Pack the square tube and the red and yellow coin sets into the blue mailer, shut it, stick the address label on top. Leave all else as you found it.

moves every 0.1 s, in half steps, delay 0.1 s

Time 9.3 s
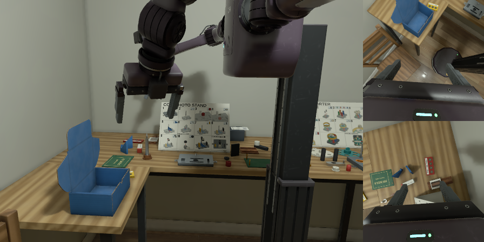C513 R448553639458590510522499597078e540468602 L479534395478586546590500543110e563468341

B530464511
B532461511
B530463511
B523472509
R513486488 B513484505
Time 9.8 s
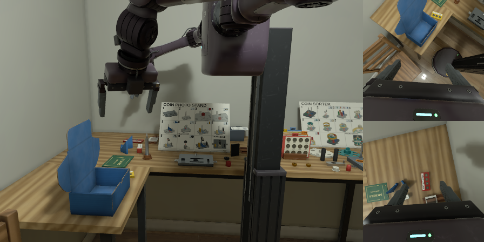C513 R422557657459591507518500598078e519468620 L463534414477587544588500547110e553468360

hold
hold
hold
hold
hold
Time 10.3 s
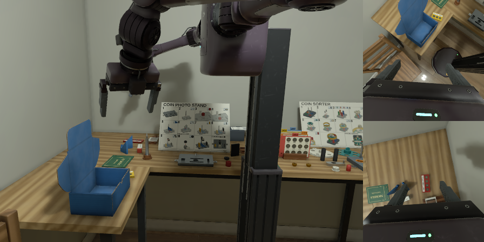C513 R424553654458590508518500598078e518468621 L466534411476586545588500547110e553468361

hold
hold
hold
hold
hold
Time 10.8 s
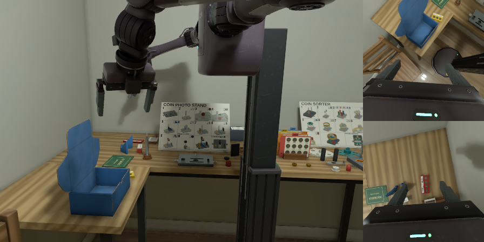C513 R423555656458591508518500598078e518468621 L464533413477587544588500547110e553468361

R500500498 L500502498
R498512500e492510498 L498512502e492510498
R500526500e496526499 L498524502e496526499
R502536500e498536500 L502536500e498538500
R504542499e496540499 L504544499e498540500
